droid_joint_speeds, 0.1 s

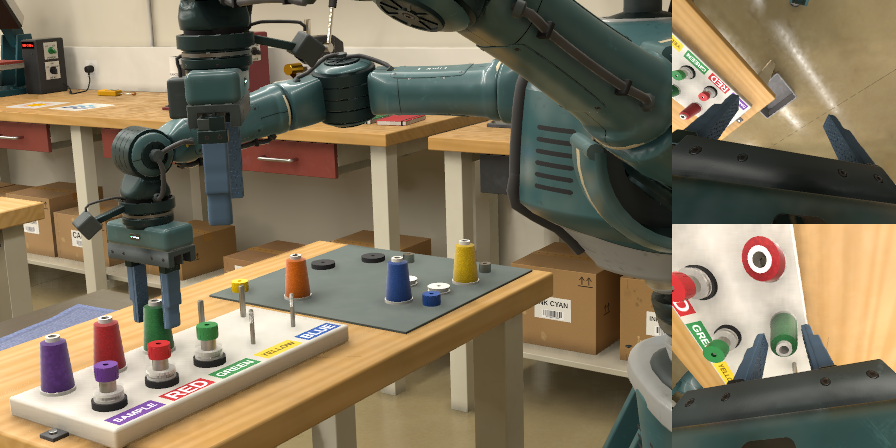R joints 91 29 -101 65 -85 81 -17, 584 -208 67, 0 0 -100, 79 -61 0, 44. L joints 128 31 -111 95 -58 88 -123, 448 130 280, 0 0 -100, 0 100 0, 110. Torso joints 411. Base. Camera 339 1143 479, 1 -98 -22, -100 0 -5

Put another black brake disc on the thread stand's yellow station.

[0.07, 0.02, 0.02, 0.04, 0.03, 0.08, 0.01, 0.60, 0.00, 0.00, 0.00, 0.01, 0.00, 0.00, 0.00, 0.00, 0.001, 0.000, 0.000, 0.00]
